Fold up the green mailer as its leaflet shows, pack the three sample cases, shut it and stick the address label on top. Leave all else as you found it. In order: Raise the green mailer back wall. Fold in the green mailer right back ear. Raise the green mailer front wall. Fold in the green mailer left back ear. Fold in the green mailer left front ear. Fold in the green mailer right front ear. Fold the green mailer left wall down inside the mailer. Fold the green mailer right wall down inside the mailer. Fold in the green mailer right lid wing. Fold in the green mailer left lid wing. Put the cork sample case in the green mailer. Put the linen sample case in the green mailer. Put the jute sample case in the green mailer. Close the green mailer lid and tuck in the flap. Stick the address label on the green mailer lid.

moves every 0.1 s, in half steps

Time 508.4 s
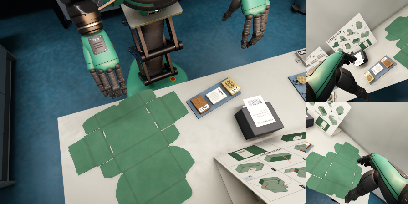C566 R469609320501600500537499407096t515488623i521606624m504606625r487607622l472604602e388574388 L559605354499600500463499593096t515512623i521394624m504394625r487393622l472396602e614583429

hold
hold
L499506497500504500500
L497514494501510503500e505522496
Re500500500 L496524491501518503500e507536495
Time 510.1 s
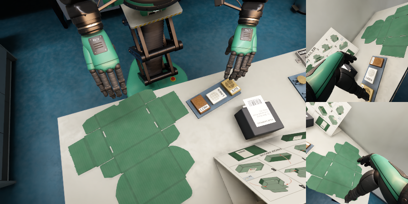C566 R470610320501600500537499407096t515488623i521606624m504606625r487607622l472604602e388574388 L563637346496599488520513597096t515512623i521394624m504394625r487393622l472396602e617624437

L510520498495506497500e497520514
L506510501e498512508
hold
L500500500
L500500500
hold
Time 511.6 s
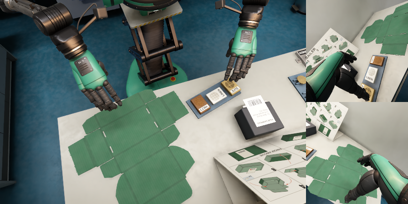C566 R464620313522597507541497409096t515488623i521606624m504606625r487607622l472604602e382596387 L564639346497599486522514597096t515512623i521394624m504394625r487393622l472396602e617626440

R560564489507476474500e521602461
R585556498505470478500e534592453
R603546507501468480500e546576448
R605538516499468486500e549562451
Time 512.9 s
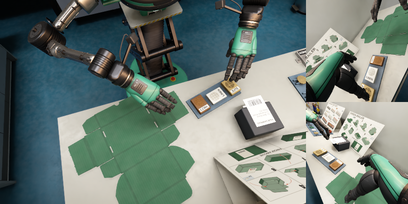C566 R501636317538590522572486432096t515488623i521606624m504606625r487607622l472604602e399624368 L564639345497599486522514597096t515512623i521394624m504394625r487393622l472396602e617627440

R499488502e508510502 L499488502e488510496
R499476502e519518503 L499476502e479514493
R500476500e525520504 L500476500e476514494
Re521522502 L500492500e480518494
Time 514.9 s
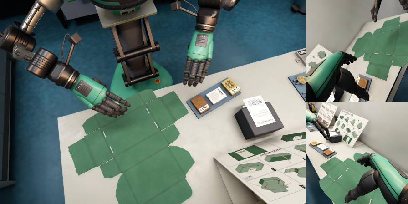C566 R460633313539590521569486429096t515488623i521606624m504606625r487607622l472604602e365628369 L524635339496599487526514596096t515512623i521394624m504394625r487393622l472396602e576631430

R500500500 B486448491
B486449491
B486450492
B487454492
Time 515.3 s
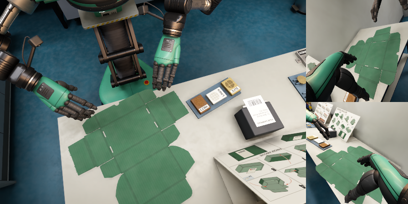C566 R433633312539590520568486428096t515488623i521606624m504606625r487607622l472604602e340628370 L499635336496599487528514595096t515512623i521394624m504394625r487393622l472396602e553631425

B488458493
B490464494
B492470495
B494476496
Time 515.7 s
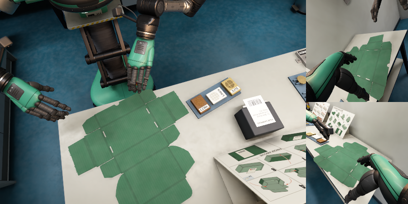C566 R414633311540590519566486426096t515488623i521606624m504606625r487607622l472604602e323628371 L480635334496599487530514594096t515512623i521394624m504394625r487393622l472396602e536631422

B495483497
B497490498
hold
hold
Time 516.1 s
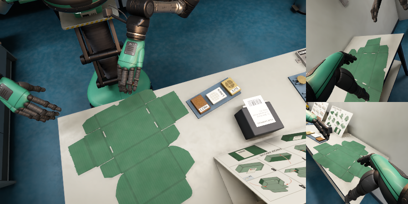C566 R408633311540590519566486426096t515488623i521606624m504606625r487607622l472604602e317628372 L474635334496599487531514594096t515512623i521394624m504394625r487393622l472396602e530631421

hold
hold
hold
R505512466506502494500 L494518460498488499500
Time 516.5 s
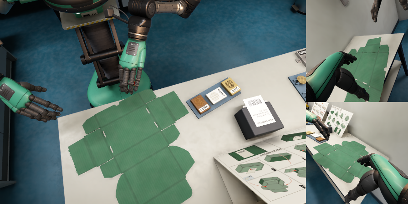C566 R409633311540590519566486426096t515488623i521606624m504606625r487607622l472604602e317628372 L475635334495599487531514594096t515512623i521394624m504394625r487393622l472396602e531631421

R516524432511502488500 L492536418496476500500
R523532415513502484500 L490548397495470502500
R521530418513504484500 L490546404496470500500
R512518452 L493528442
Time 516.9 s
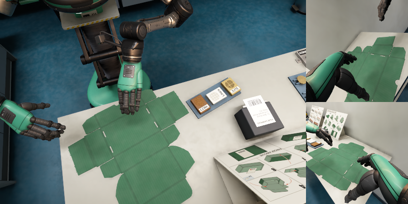C566 R413639296549583526563487424096t515488623i521606624m504606625r487607622l472604602e328633365 L473644315498599484512516598096t515512623i521394624m504394625r487393622l472396602e521634411

R503504486502502496500
R499496502 L499496502497498501500
hold
hold
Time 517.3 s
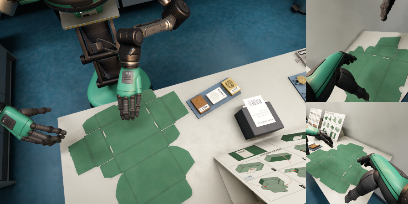C566 R413639294551582526562486423096t515488623i521606624m504606625r487607622l472604602e330633364 L472645313498598483509517598096t515512623i521394624m504394625r487393622l472396602e520635409

L499502497
hold
L500500500
hold
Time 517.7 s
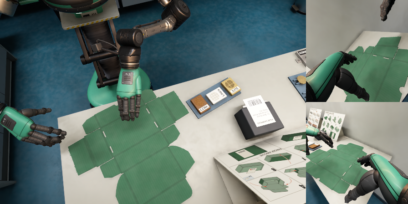C566 R413639294551582526562486423096t515488623i521606624m504606625r487607622l472604602e330633364 L472645312498599483509517598096t515512623i521394624m504394625r487393622l472396602e520635409

hold
R500500500 L501500498
hold
hold
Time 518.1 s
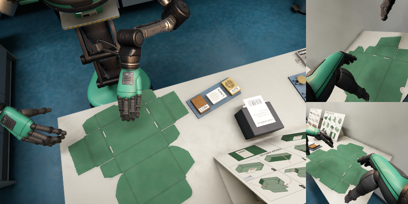C566 R413639294551582526562486423096t515488623i521606624m504606625r487607622l472604602e330633364 L472645312498599483509517598096t515512623i521394624m504394625r487393622l472396602e520635409

Lt505497501i500497499m500499500
Lt534476502i501487494m500492499r500497499
Lt556446489i503478488m500478495r499488496l498496497
Lt551421468i505469477m500465486r497476488l494493495
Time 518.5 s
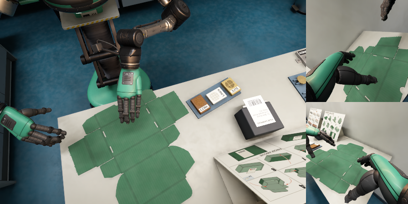C566 R413639294551582526562486423096t515488623i521606624m504606625r487607622l472604602e330633364 L472645312498599483509517598083t563476620i523377616m504377622r487385619l471395602e520635409

Lt514414454i504475480m500469484r496473484l491487489
Lt485436462m500482487l491485486
Lt478465479i501494494m501490491r498490492l494489489
Lt487489494i501497496m501493493r499492492
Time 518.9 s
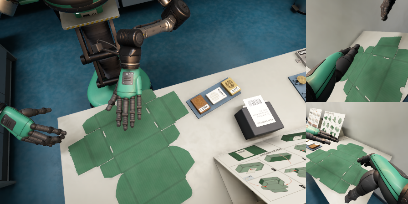C566 R413639294551582526562486423096t515488623i521606624m504606625r487607622l472604602e330633364 L472645312498598483509517598030t562400576i526359600m504351607r483361604l462383592e520635409

Lt493497500i501497496m500495495r499494493l498496496
L494522499496500500500t497499500l498495494
L483562498488500501500i500499499
L477592497486500501500t499499499
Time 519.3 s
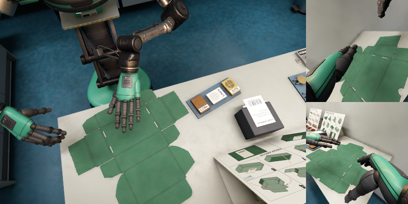C566 R413639294551582526562486423096t515488623i521606624m504606625r487607622l472604602e330633364 L471651312498598479509521597030t556397575i527356596m504347602r482355597l460379588e519638411

L475600496483502502500
L475602496483502502500
L473602495481502501500
L476596494481500501500e477542531
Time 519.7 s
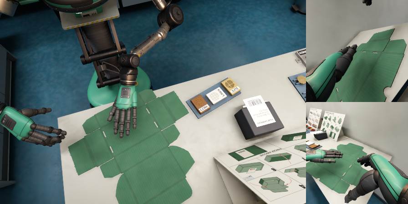C566 R413639294551582526562486423096t515488623i521606624m504606625r487607622l472604602e330633364 L465672310496594467510533594030t555396574i527356597m504347602r482355597l460379588e516649419

L480586496481500501500
L484576496486502501500
L486564497
L492548498
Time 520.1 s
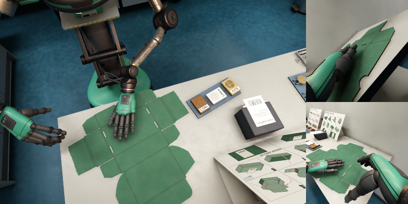C566 R413639294551582526562486423096t515488623i521606624m504606625r487607622l472604602e330633364 L461690309495591459511542590030t555396574i527356597m504347602r482355597l460379588e510655424

L496536500
L500528500
L500526500i500499499
R501504489506502494500 L496526512500502500500i500499499r500501501l500499498
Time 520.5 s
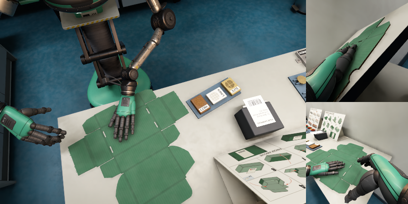C566 R413639294551582526562486423096t515488623i521606624m504606625r487607622l472604602e330633364 L460694309495590456511544589031t555395574i527355595m504345600r482354596l460377586e508657425

R505514466515506485500 L489524533503506499500m501502502r500501502l500499498
R508522452522508480500 L485522549505510498500t501501501i500501501m501502503
R508524447523510478500 L484522555505512498500m501503503
R508524447523510478500 L483522557505512498500t502501502i501501501m501503504l500500498
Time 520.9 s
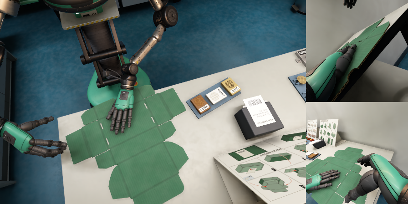C566 R415643285564568535556490417096t515488623i521606624m504606625r487607622l472604602e336635362 L457694318492590456517544588030t554395573i527355595m504345600r482354596l460377585e511658431

R509524450523510478500 L483522557505512498500i501501501m501503503r501503503l500500498
R509524450524512477500 L483522557505512498500t502502502i501502502m501504504l500500498e522490530
R507526449523512478500 L481522556505514498500t504503502l501500498
R507526449521510477500 L481524556505514498500t503502502i500503503m501504505l500500497
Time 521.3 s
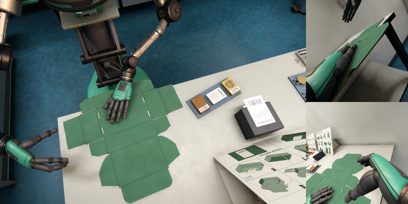C566 R416647276576552539549495413096t515488623i521606624m504606625r487607622l472604602e347635358 L454694327488589457523545586030t555395574i527355595m505346600r482354596l460377586e516656437

R509528450521510477500 L481524556506512497500t502502502i499503503r501503503l500499496
R506522463518510483500 L487522545506510497500i499504504m500504505
R503512481 L493522526m500505506r501503504l500500499
R501502494503502499500 Ll500501502
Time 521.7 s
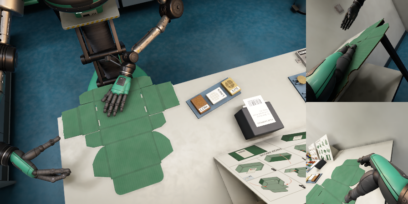C566 R418651269583537541544500410096t515488623i521606624m504606625r487607622l472604602e356631353 L451694335485589457529545584030t554395574i527356595m504345600r482354596l460377582e518655442

R499500497 Lt503503503i500503503r501504505l500501503
L501522507l500501503
Lt504503503m501505505l500502503
Li500502503l500501501
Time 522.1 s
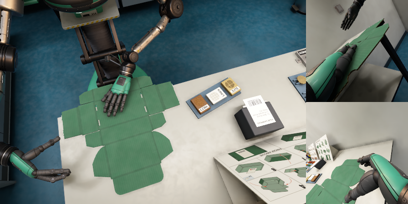C566 R418651269583537541544500410096t515488623i521606624m504606625r487607622l472604602e356630353 L451694335485589457528545584030t555396574i527356595m504346601r482354596l460377585e518655442

Lm502506506r501505505l500501501
L498522508t504504503i500503504l500500501
L497522510i500504505m502506507l500500501
L497524510i500505505r502505505
L495524509t503503502i500504505r502505506
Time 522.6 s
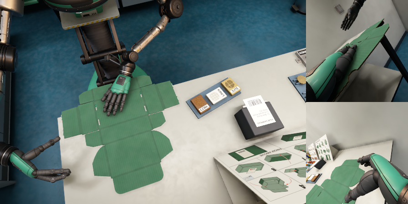C566 R418651269583538541544500410096t515488623i521606624m504606625r487607622l472604602e356630353 L450694336485589457528546584030t554396575i527356596m504346601r482355597l460377585e518655443

Ll500501501
Lt504503502i500504505m502506507
hold
Lt505503502l500500499
R501504498 L500524504507502495500
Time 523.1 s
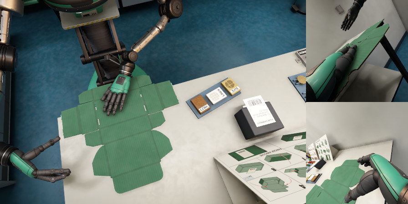C566 R418651269583538541544500410096t515488623i521606624m504606625r487607622l472604602e356630353 L450694336485589456528546584030t555396574i527356597m504346602r482355597l460377585e517656443

R505512496502504496500 L501528498496502491500i501504504m502507506l500501500
R511520492502510492500 L504530493484500487500t504502502l500500501
R515526490503512490500 L504532488476500485500m501505504
R515528490505510491500 L506534485475500484500m501505505r501503503
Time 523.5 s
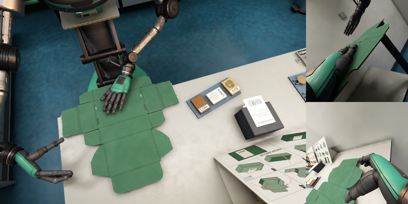C566 R420653268586534537540499408096t515488623i521606624m504606625r487607622l472604602e357633354 L450694334487584447530554579029t557396574i527357598m505348603r483356599l460377585e512660448

R515530490505510491500 L507532483475500484500m501506506
R514528487503512490500 L506530480475500484500l500500499
R516528488503512490500 L507530479475498484500m501505506r502502502
R519528490504510493500 L509532480477498483500l500500499
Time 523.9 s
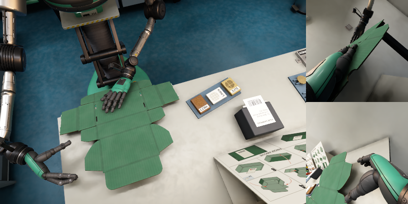C566 R423659266591527531532499405096t515488623i521606624m504606625r487607622l472604602e360636356 L451695331492569429534569563029t557396574i526357598m504348603r482356599l460378586e495668457

R538520500503504495500 L509532484489498487500t501502503m501504505
R562508511501496498500 Li501503503m502504504
R576504516500492500500 Lt502503504
R577504517502492501500 Ll500499500
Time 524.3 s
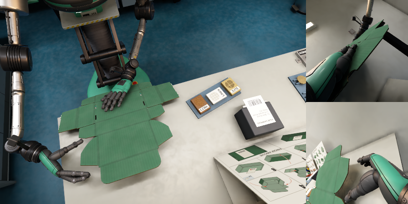C566 R434661268592524531532499405096t515488623i521606624m504606625r487607622l472604602e366637356 L452695329494561421536575555029t556396574i526356596m504346602r482355597l460377584e484671460

R575504517502492501500
R573504516500494500500 Lt503503504l500501501
R546502507 Lt503504504i502504505
Rt501499500 Lt503504505m503505506l500501501
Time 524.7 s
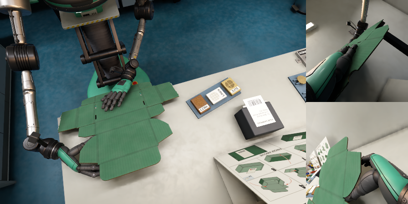C566 R448661272590524535537500407096t514488623i521606624m504606625r487607622l472604602e373636356 L452695329494561421536575555030t557396574i526356596m504346601r483355597l460377584e483671460

Rt501499500
R498504495 Lt502504504
R500504496t501499500 L505526491t501503505m503506506r501504505l500501501
R501500498501498503500 L504524493516498495500t501503504
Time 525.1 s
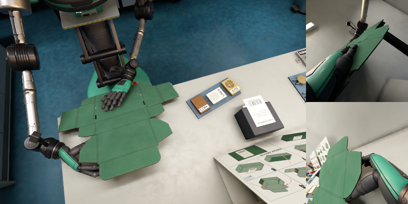C566 R448661272590524535536500407096t515488623i521606624m504606625r487607622l472604602e373636356 L452695329494561421536575555031t557397575i527356597m504346602r483355597l460377585e484671460

R500496500500496504500 L503524499524498497500l500501501
R502496501500494504500 L504524502528496499500t501503504
R504498502498494504500t502498500 L503524504530496500500t500502503r501504504e598468457
R503500504498494504500 L502524505532498499500m502506507e600462449
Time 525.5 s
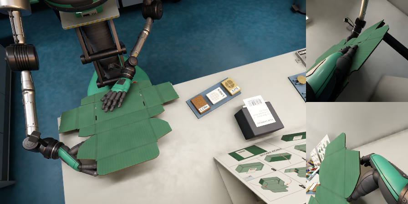C566 R448660273589526538539500408096t513489623i521606624m504606625r487607622l472604602e373636356 L451695331492568427534571562031t557397576i527356596m505346601r483354596l460377584e497668457

R502504505499496506500t504497499 L502522505534500500500r500505505l500502502e589460448
R502504508498496508500t505496499 L501522507533500502500t500501501r500506507e576460448
R503506511498494508500t506494499 L501522507533498502500m502508509
R502508513497494510500t507493498e484502500 L500520509536498501500r500507508l500503503
